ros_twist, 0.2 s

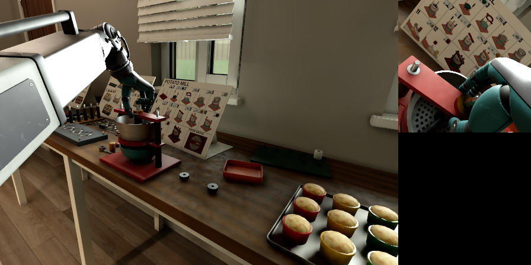R 679 361 181, 0 1 -100, 100 -5 0, 38, tips 15 22 122, 23 77 123, 6 73 123, -8 32 78, -18 32 70. Base. Camera 226 -151 331, 81 50 -30, 53 -85 4

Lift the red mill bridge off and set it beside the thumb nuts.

twist: {linear: {x: 0.000, y: 0.000, z: 0.000}, angular: {x: 0.00, y: 0.00, z: 0.00}}
gripper: {position: 0.035}
thumb: {thumb_x: 0.000, thumb_y: 0.000, thumb_z: 0.000}
index: {index_x: 0.000, index_y: -0.029, index_z: 0.000}
middle: {middle_x: 0.000, middle_y: 0.000, middle_z: 0.000}
ring: {ring_x: 0.000, ring_y: 0.000, ring_z: 0.000}
little: {little_x: 0.000, little_y: 0.000, little_z: 0.000}
cmd_vel: {linear: {x: 0.000, y: 0.000}, angular: {z: 0.00}}
